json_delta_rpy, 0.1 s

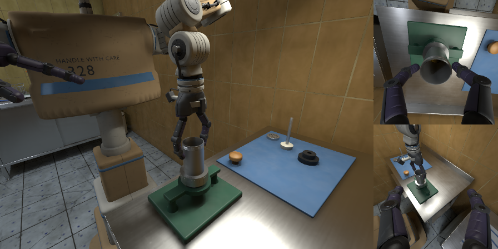R 378 -135 369, 50 71 -50, 82 -57 1, 126, tips 0 -74 146, 0 74 147. L 429 119 181, 0 0 -100, -23 97 0, 65, tips 0 41 146, 0 -41 146. Base. Camera 764 -111 414, -78 50 -38, 55 83 -4

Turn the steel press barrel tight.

{"left": {"position": {"x": 0.9, "y": 0.0, "z": -0.1}, "rotation": {"roll": 0.2, "pitch": -0.1, "yaw": 12.9}, "grip": 0.44, "thumb": {"thumb_x": 0.0, "thumb_y": -1.1, "thumb_z": 0.0}}}
